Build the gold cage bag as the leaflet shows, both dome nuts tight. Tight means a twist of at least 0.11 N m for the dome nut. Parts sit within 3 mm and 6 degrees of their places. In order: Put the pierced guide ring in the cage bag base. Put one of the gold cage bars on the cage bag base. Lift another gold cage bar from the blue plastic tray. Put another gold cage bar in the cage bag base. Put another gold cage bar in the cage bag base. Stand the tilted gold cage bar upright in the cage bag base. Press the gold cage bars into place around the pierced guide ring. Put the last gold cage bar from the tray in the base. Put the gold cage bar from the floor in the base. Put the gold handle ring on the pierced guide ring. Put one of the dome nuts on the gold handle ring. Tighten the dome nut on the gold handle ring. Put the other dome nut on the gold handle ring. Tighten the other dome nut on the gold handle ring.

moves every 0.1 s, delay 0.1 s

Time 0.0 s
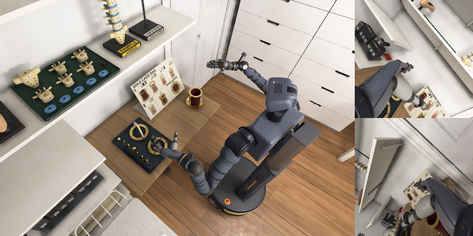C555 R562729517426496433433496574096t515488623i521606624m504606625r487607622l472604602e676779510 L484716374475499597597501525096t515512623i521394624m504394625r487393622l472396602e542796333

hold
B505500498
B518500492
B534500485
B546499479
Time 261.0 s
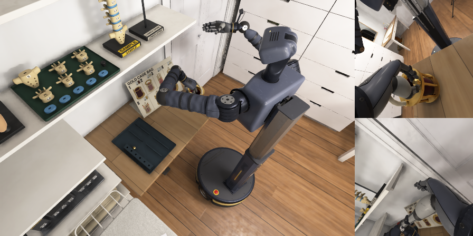C555 R550678551419504442442509581096t515488623i521606624m504606625r487607622l472604602e664720530 L522767493508598517410500543014t516468624i523439625m506439625r490458556l478458551e484698425

L501500501500553501500e526495540
L501500501499547501500
L501499501499539501500
L501499501499525501500
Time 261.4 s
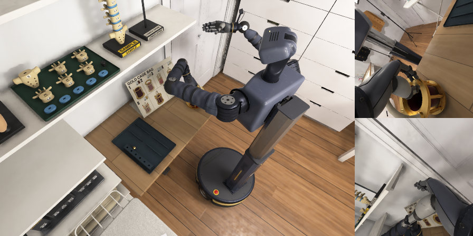C555 R550678551419504442442509581096t515488623i521606624m504606625r487607622l472604602e664720530 L522767493517598508462499593014t515468624i524440625m506439625r490457556l478458551e493696442

hold
L501499500500503501500
hold
Lt498491498i499505499m500504499
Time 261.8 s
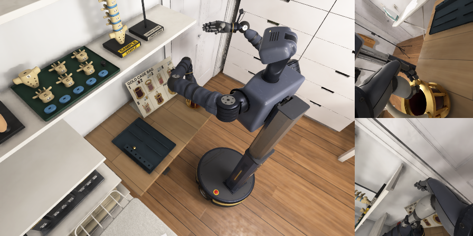C555 R550678551419504442442509581096t515488623i521606624m504606625r487607622l472604602e664720530 L522767493518598503484500599014t515468624i524439625m506439625r490457556l478458551e496696446

L501499500500502500500t499496499i500502499m500502499
L501500500500504500500t500501500i500499500m500499500
L501500499500493500500t500502500i500498500m500498500
L500500499500477500500t500503500i500497500m500497500e490502488
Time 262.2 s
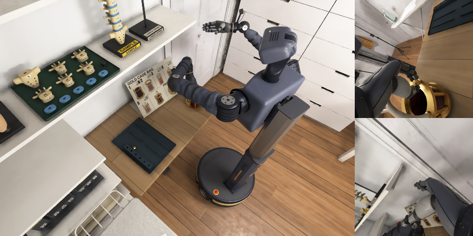C555 R550678551419504442442509581096t515488623i521606624m504606625r487607622l472604602e664720530 L522767493518598503487500599016t515469624i524438625m506438625r490457556l478458551e497696446

L500500498500462500500t500503500m500497500
L500500497500452500500t500502500i500498500e477505470
L500500497500448500500i500498500m500498500
L500500498500447500500t500501500r500501502l500501501e475501459
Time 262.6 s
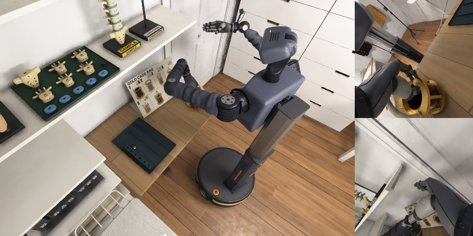C555 R550678551419504442442509581096t515488623i521606624m504606625r487607622l472604602e664720530 L522767493514598511441500581022t515472624i524435625m506435625r490457556l478458551e490698438

L501500498500446499500r500502506l501502505
L501499499500446499500i500499500m500499500r500502505l500502504
L501500499500447500500r500503504l501502506e482494456
L502500499501448500500t500501500r500502503
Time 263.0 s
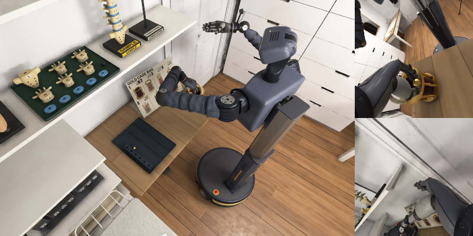C555 R550678551419504442442509581096t515488623i521606624m504606625r487607622l472604602e664720530 L522767493502599517401500516024t515473624i524434625m506433625r490459561l478460554e481698419

L502499499501455500500r500501503l501501504e490481475
L502499500501464500500
L501500501501470500500
L502501500500472499500r500499501e498493494
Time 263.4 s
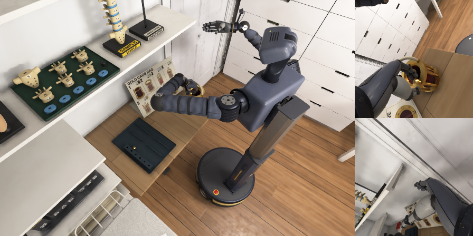C555 R550678550419504442442508581096t515488623i521606624m504606625r487607622l472604602e664720530 L522767493490598515412499452026t515473624i524433625m506433625r490461564l479461559e477691408

L502500499500471499500r500499501e499506491
L502500499500471500500r500499501e501525487
L501500500500470500500e503536485
L500500501500465501500e508544490
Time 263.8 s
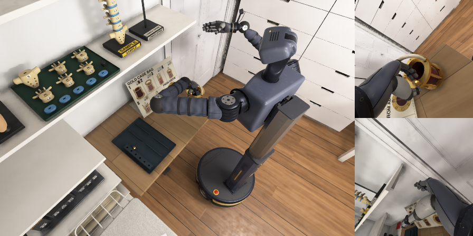C555 R550678551419504442442509581096t515488623i521606624m504606625r487607622l472604602e664720530 L523767493486599510439499420026t515473624i524433625m506433625r490460565l479461559e477694404

L500500502500456501500
L500499503501449501500
L500499504501446501500
L501500503500450501500
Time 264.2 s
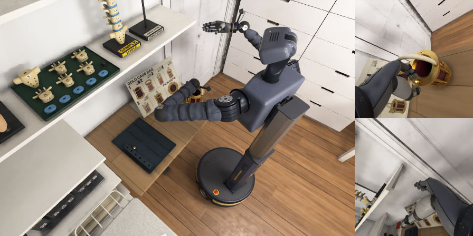C555 R550678550419504442442509581096t515488623i521606624m504606625r487607622l472604602e664720530 L522767493483598500497499400026t515473624i524433625m506433625r490460566l479461559e481711404

L500500502500458501500
L500500501499471501500e513509525
L501500499499486501500
hold
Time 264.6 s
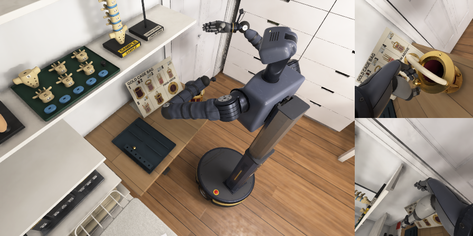C555 R550678551419504442442509581096t515488623i521606624m504606625r487607622l472604602e664720530 L523767493486599491554500416026t515473624i524433625m506433625r490460566l479461559e488720416

L500500499
L500500500
hold
hold
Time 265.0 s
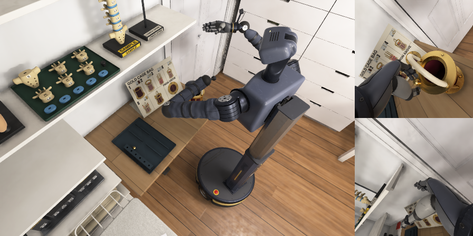C555 R550678551419504442442508581096t515488623i521606624m504606625r487607622l472604602e664720530 L522767493485598490557500418026t515473624i524433625m506433625r490460566l479461559e489720418

L500501500
hold
L500501500
hold
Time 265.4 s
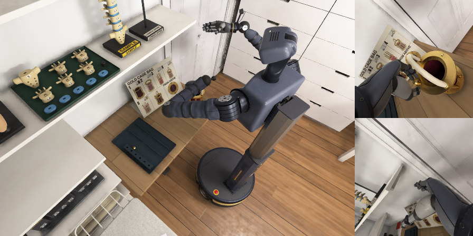C555 R550678551419504442442509581096t515488623i521606624m504606625r487607622l472604602e664720530 L523767493485598490557500418026t515473624i524433625m506433625r490460566l479461559e489720418

hold
L500500500500497500500t500497500i500505500m500504500
L500500500500495500500t500496500m500505500
L500500501500496500500i500506500m500505500
Lt500497500i500505500m500505500
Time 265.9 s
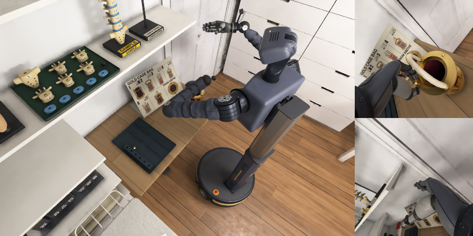C555 R550678551419504442442509581096t515488623i521606624m504606625r487607622l472604602e664720530 L523768493486598489560500420020t515471624i524437626m506436625r490460566l479461559e490720419

Lt500499500m500504500
L500499499500502500500t501497499i499502499m500501499
L500500499500514500500t501491498i499503498m500503498r500500498l500499498
L500500499500528500500t501488497i499505498m500505497r500500497l501500497
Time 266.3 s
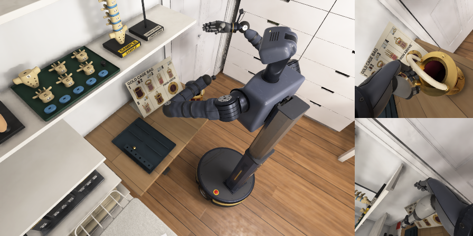C555 R550678551419504442442509581096t515488623i521606624m504606625r487607622l472604602e664720530 L523767494486598489560500420016t515470624i524440626m506439626r490460566l479461559e490720419

L500500498500541500500l501500497e479478470
L500500498500549499500t500488497i499505499m500505498r500500497l501500497
L499500498500552499500m500506498r500500497
L499500498500551499500l500500498e484466479
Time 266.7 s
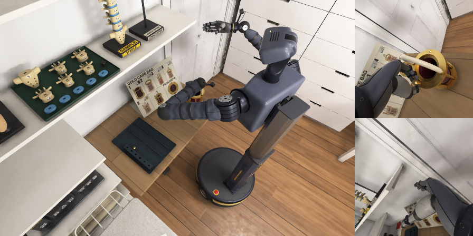C555 R550678550419504442442508581096t515488623i521606624m504606625r487607622l472604602e664720530 L523768493482598497510499401014t516469624i524441625m506439625r491460562l480461556e483713408

L499500498501544499500i499506498r500500497l500500498
L499500499501537499500e492470498
L498500499500533499500r499499497l500499498
L498500500500532499500
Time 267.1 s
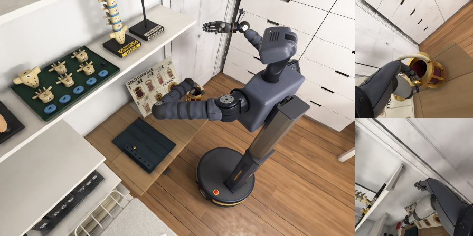C555 R550678551419504442442509581096t515488623i521606624m504606625r487607622l472604602e664720530 L523768493484598509448499415014t516468624i524441625m507439625r491460559l479461554e478700403

L498500500500532499500
L498500500500532499500i499505498r500499499l500499499
L498500501500535500500e504506514
L498500501500541500500
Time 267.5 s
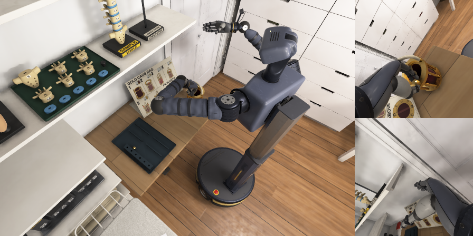C555 R550678551419504442442508581096t515488623i521606624m504606625r487607622l472604602e664720530 L522768493490598515415499448014t516468624i524441625m507439625r490459557l479460552e477696406

L498500501500547499500t499489497r500498499l500499499
L499500501500551499500e514508539
L499500502500553499500
L500500502500554500500e521500547
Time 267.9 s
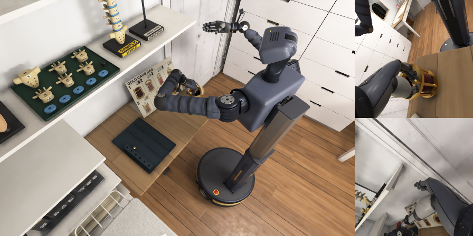C555 R550678550419504442442509581096t515488623i521606624m504606625r487607622l472604602e664720530 L522768493501598518401499511014t516468624i524441625m507439625r490457556l478458551e481699417

L500500502500554500500
L501499502499554500500
L501499502499552501500e527494541
L502500502499545501500
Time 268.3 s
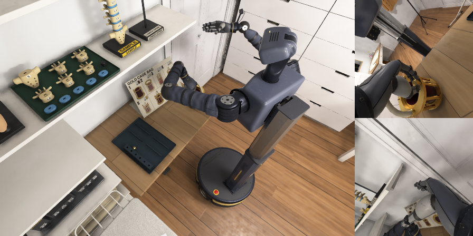C555 R550678551419504442442509581096t515488623i521606624m504606625r487607622l472604602e664720530 L521768493514598512437500578014t516468624i524441625m507439625r490457556l478458551e490700436

L502499502499535501500
L502499501500520500500
L501500501500508500500
Lt498489496
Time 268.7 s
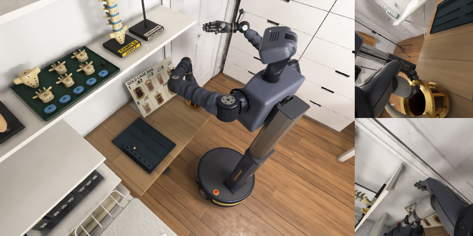C555 R550678551419504442442509581096t515488623i521606624m504606625r487607622l472604602e664720530 L522768493518598503483500598014t516468624i524440625m507439625r490457556l478458551e496698445

hold
Lt498491497i499504499m499505498
L501499500500502500500t500497499i500502499m500502499
L501499500500503500500t500501500i500499500m500499500
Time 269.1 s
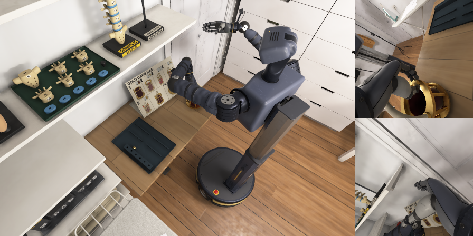C555 R550678551419504442442509581096t515488623i521606624m504606625r487607622l472604602e664720530 L522768493518598503484500599014t515468624i524440625m506439625r490457556l478458551e497698446

L501499500500492500500t500502500i500498500m500498500
L501500499500475501500t500503500i500497500m500497500e490502489
L500500498500461500500t500504500i500497500m500496500
L500500498500452500500t500503500i500497500e477504469
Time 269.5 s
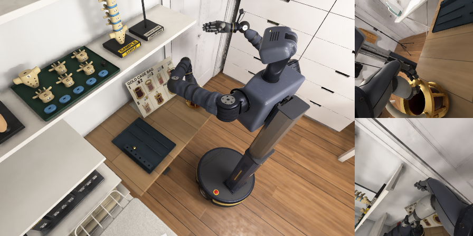C555 R550678551419504442442509581096t515488623i521606624m504606625r487607622l472604602e664720530 L522768494517598505470500595019t516470624i525437625m506436625r490457556l478458551e495698444

L500500498500448500500
L501500498500447500500i499498500r500501502l500501501e474502455
L501500498501446499500r500502506l501502505
L502500498501446499500t499500501r500502504l500502504e479499454
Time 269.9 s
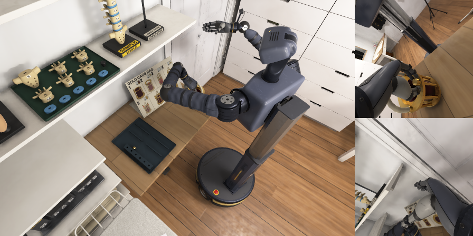C555 R550678551419504442442509581096t515488623i521606624m504606625r487607622l472604602e664720530 L522768494508599515414499551025t516473624i524434625m506433626r490457556l478458551e486700429

L502499498500447500500r500503504l501501506
L501499499500448500500r500501505e486488463
L501500500501455500500l501501504e490483475
L502500500501464500500r500499503l500500502
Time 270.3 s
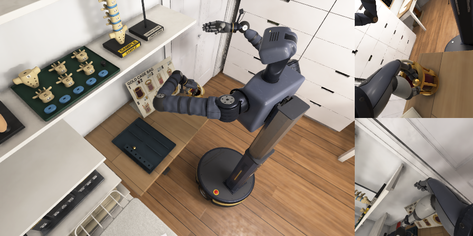C555 R550678550419504442442508581096t515488623i521606624m504606625r487607622l472604602e664720530 L522768493495599516403499476025t515473625i524433625m506433626r490461563l479461557e479697411

L502500500501469500500l500500501
L502500500501470499500r500500501e498499490
L502499500500469499500e500516487
L502500499500469500500e503530486
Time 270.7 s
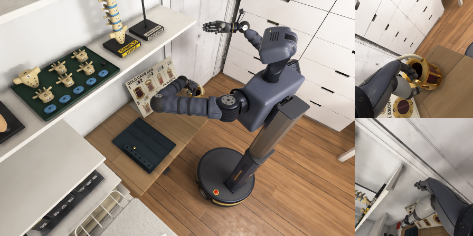C555 R550678551419504442442509581096t515488623i521606624m504606625r487607622l472604602e664720530 L522768493487598513426499432025t515473625i524433625m506433626r490460566l479461559e477693406

L501500500500467500500e507539488
L500500502500460500500e512546494
L500500503500451501500
L500500503500447501500
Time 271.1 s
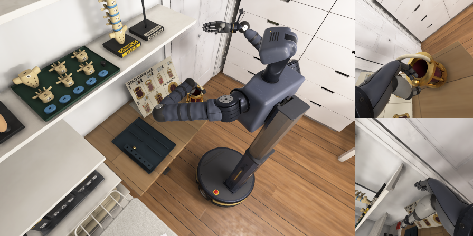C555 R550678550419504442442508581096t515488623i521606624m504606625r487607622l472604602e664720530 L523768493484599505468499405025t515473625i524433625m506433626r490460566l479461559e480708401

L500499503501447501500
L500500502500454501500
L500500501499463501500e518513531
L500500500499479501500
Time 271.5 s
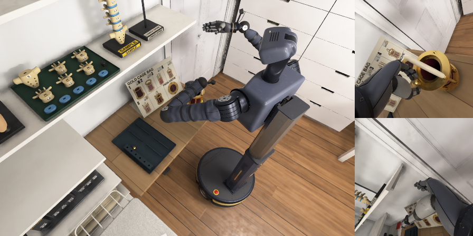C555 R550678551419504442442509581096t515488623i521606624m504606625r487607622l472604602e664720530 L522768494485599494540500409025t515473625i524433625m506433626r490460566l479461559e488722411

L500500500
L501501499499499501500
hold
L500500500
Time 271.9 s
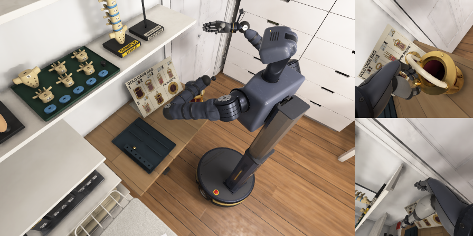C555 R550678551419504442442509581096t515488623i521606624m504606625r487607622l472604602e664720530 L523768494486598490557500418025t515473625i524433625m506433626r490460566l479461559e490723417

hold
hold
hold
L499500499
hold
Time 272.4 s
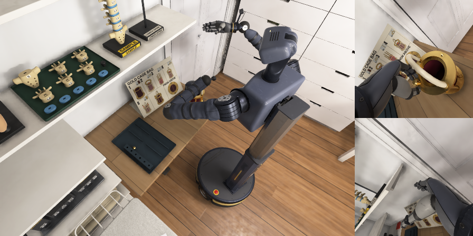C555 R550678551419504442442509581096t515488623i521606624m504606625r487607622l472604602e664720530 L523768494485598490557500418025t515473625i524433625m506433626r490460566l479461559e490723417

hold
hold
L500500500500497500500t500494500i500505500m500506500
L500500501500494500500
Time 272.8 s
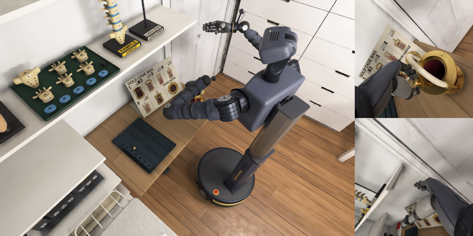C555 R550678551419504442442509581096t515488623i521606624m504606625r487607622l472604602e664720530 L522768493485598490557500418025t515473625i524434625m506433626r490460566l479461559e490723417

Lt500493499i500505500m500506499
Lt500498499m500502499
Lt501493498m500503499r500500499
L500500500500502500500t502488496i499503498m500504498r500500497l500500497
L500499499500514500500t502485496i499505498m499506498l501500497e490491490
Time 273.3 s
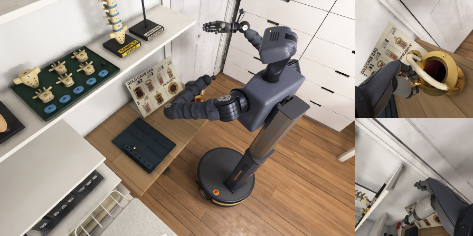C555 R550678551419504442442509581096t515488623i521606624m504606625r487607622l472604602e664720530 L522768494486598489561500421016t514470625i524439625m507439625r490460566l479461559e491724418

L500499499500528500500r500500497
L500499499500541499500r500500497l501499498
L500500498500549499500t500487496l500500498e478473466
L500500498501552499500r500500497l500500498
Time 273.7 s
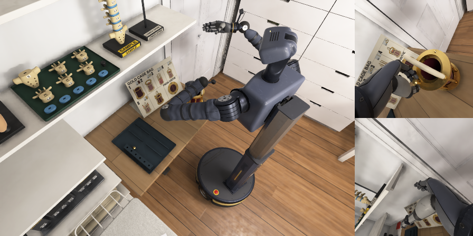C555 R550678551419504442442509581096t515488623i521606624m504606625r487607622l472604602e664720530 L522768493483598494529499404014t516468624i524439625m506439625r491460562l479460556e486718410

L500500498501551499500r500500497l500500498e483465480
L500500498500546499500
L500499499500539499500r499499498l500499498
L500499499500536499500e494468509
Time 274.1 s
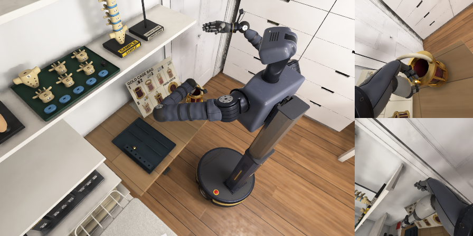C555 R550678551419504442442509581096t515488623i521606624m504606625r487607622l472604602e664720530 L522768493483598507458499409014t515467624i524438625m505439625r491460559l479460554e479705402

L499499499501534499500e496470513
L498499500501532500500t500488496m501506497r500499499l500499499
L498499500500532500500
L499500500500537499500
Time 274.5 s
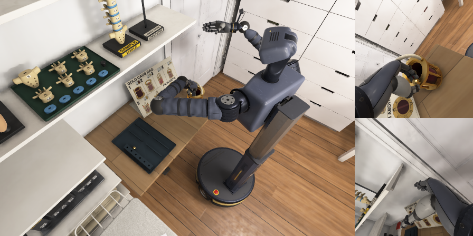C555 R550678551419504442442508581096t515488623i521606624m504606625r487607622l472604602e664720530 L522768493489598514419499441014t515467624i524438625m506439625r490459557l478459552e477695405

L499500500500543499500t499489497i499506498r500499499l500500499
L499499500500548500500e511509533
L499499500500552500500
L499499501499554500500e519502545
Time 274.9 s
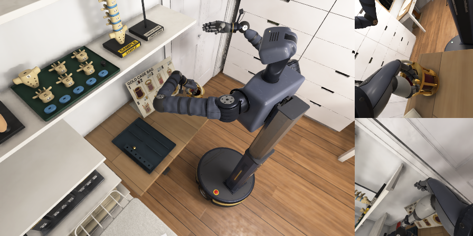C555 R550678550419504442442509581096t515488623i521606624m504606625r487607622l472604602e664720530 L522768493499598518400500497014t515467624i524438625m507438625r490458556l478459551e480699414

L499499501499554500500
L499499501500553501500e524496545
L499499501500553501500
L500499501499550501500
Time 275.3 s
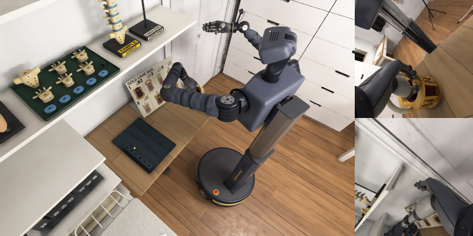C555 R550678551419504442442509581096t515488623i521606624m504606625r487607622l472604602e664720530 L522768494513598514427500568014t515467624i524439625m507439625r490458556l478459551e488700433

L500499501499543501500e522494530
L500499500499532501500
L500499500500516501500
hold
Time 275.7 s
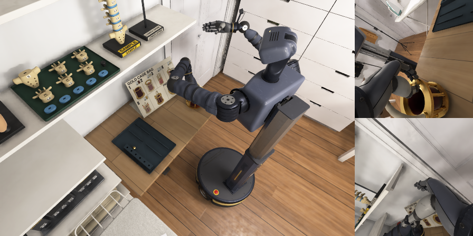C555 R550678551419504442442509581096t515488623i521606624m504606625r487607622l472604602e664720530 L522768494518598504480500598014t515467624i524439625m507439625r490458556l478459551e496698445

hold
hold
hold
hold
L500498499
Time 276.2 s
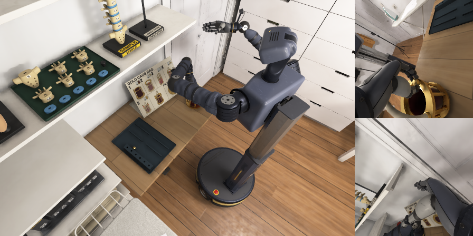C555 R550678551419504442442509581096t515488623i521606624m504606625r487607622l472604602e664720530 L522768494518598503484500599014t515467624i524439625m507439625r490458556l478459551e497697446

hold
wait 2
L500498499500503500500t500493498i499503499m500504498r500499500
Lt500499500i500501500m500501500r500499500
L500499499500490500500t500501500i500499500m500499500r500501500
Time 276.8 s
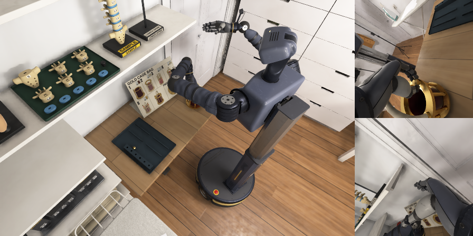C555 R550678551419504442442509581096t515488623i521606624m504606625r487607622l472604602e664720530 L522768494518598503485500599014t515468624i524439625m507439625r490458556l478459551e497697446

L500499498500474500500t500502500i500497500m500497500r500501500
L500499498500460500500t500503500i500496500m500496500e482504477
L500500498500451500500t500503500i500496500m500496500
L500501498500447500500t500504500i500499500r500500501l500500501e474504460
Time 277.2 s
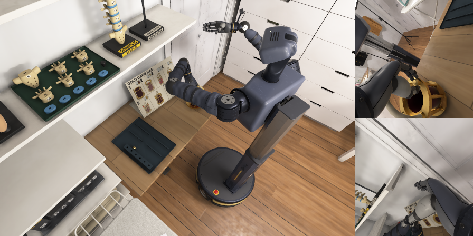C555 R550678551419504442442509581096t515488623i521606624m504606625r487607622l472604602e664720530 L522767494515598508454500589020t515471625i524436625m507436625r490458556l478459551e493699440

L501500497500447500500t500502500i500499500r500500503l500500503
L502499498500447499500r500501503l500501503e477500455
L502500499501447499500r500501507l501502505
L502500499501446500500r500501505l501501503
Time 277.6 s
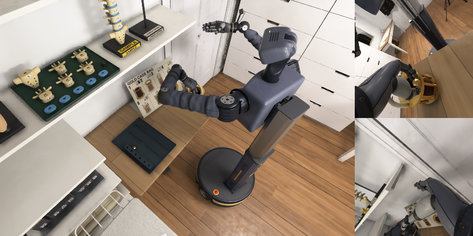C555 R550678551419504442442509581096t515488623i521606624m504606625r487607622l472604602e664720530 L522767493505599516405499531025t514474625i524434625m507433626r490459559l478459553e483700423

L502500499501448500500r500500504l500500503e486488463
L502500500501456499500r500500502l500500502e490481476
L502499500501464499500m499500500r500500502
L502500500500469500500l500500501
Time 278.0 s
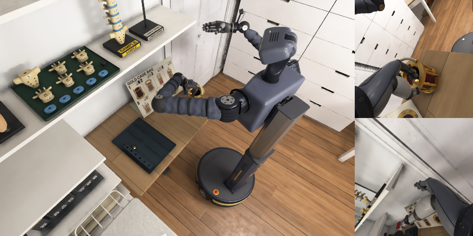C555 R550678550419504442442508581096t515488623i521606624m504606625r487607622l472604602e664720530 L522768493492598516408499460026t514474625i524433625m507433626r490460564l478460557e478695408

L502500500500470500500l501500501e498501490
L502500500500470500500e501519488
L502500500500469500500e503532485
L501500501501467500500l500501501e508540488
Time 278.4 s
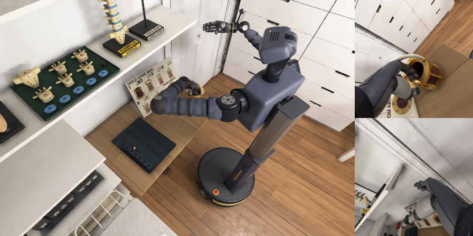C555 R550678551419504442442509581096t515488623i521606624m504606625r487607622l472604602e664720530 L523768493486598511435499424026t514474625i524433625m506433626r490460566l479460559e477696404

L500500502500459500500e513546495
L500500502500450501500
L500500503500446501500
L500499503501448501500
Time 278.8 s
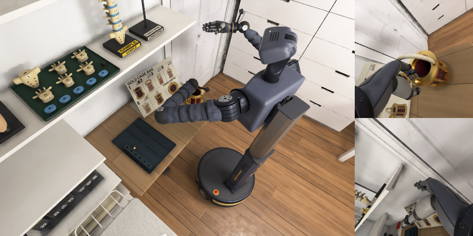C555 R550678550419504442442509581096t515488623i521606624m504606625r487607622l472604602e664720530 L522768493483599501489499401026t514474625i524433625m506433626r490460566l479461560e482713402

L500500502500455501500e521523533
L500500501499465501500e516511531
L500500500499480501500
hold
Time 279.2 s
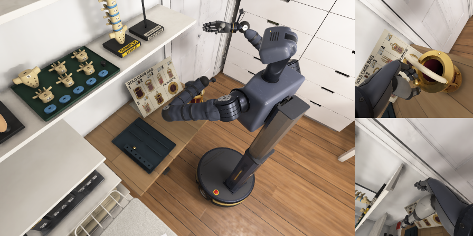C555 R550678551419504442442509581096t515488623i521606624m504606625r487607622l472604602e664720530 L522767494486599491552500414026t514474625i524433625m506433626r490460566l479461560e489723414

hold
hold
L501500500
hold
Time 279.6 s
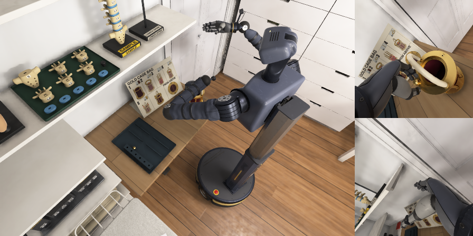C555 R550678551419504442442508581096t515488623i521606624m504606625r487607622l472604602e664720530 L522767493486598490557500418026t514474625i524433625m506433626r490460566l479461560e490723416

L501501501
hold
hold
L500500500500499500500t501497500m500501500
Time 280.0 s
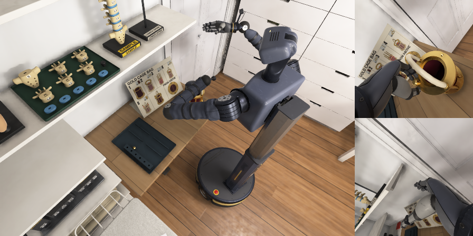C555 R550678551419504442442509581096t515488623i521606624m504606625r487607622l472604602e664720530 L523768494485598490557500418026t514474625i524433625m506433626r490460566l479461560e490723417

L500500500500497500500t501493500i500504501m500505500
L500500501500495500500m500505500
L500500501500496500500t500494500i500505500m500506500
Lt500497499i499502499m500501499
